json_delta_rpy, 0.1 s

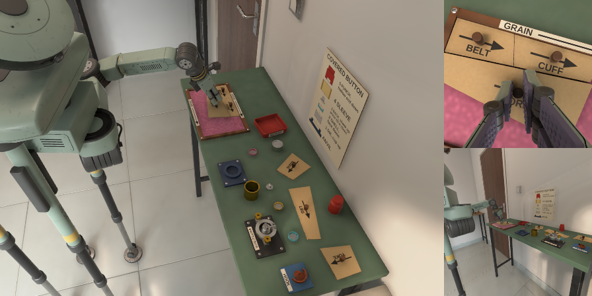R 551 389 891, 37 23 -90, 53 -85 0, 11. Base. Camera 591 -670 1740, -1 68 -73, 100 2 1

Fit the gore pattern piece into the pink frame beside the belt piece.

{"arm": {"position": {"x": -0.1, "y": 0.4, "z": -1.4}, "grip": 0.00}}
